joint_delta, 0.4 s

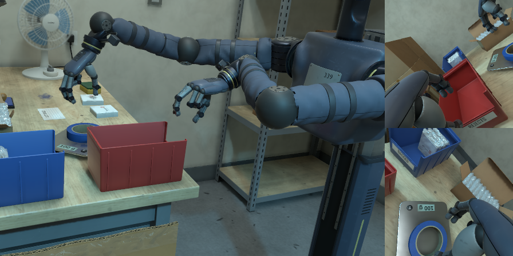R joints 80 41 -56 53 69 -81 -5, 688 -386 161, -19 -4 -98, 96 20 -20, 61, tips 15 9 125, 24 85 125, 7 85 125, -10 40 66, -21 39 60. L joints 83 -8 -89 107 25 -114 100, 454 -142 169, 41 1 -91, -91 -1 -41, 51, tips 15 -14 124, 23 -80 125, 6 -80 125, -10 -40 66, -21 -39 60. Torso joints 673. Camera 966 839 546, -45 -82 -35, -89 44 10

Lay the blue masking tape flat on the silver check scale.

done
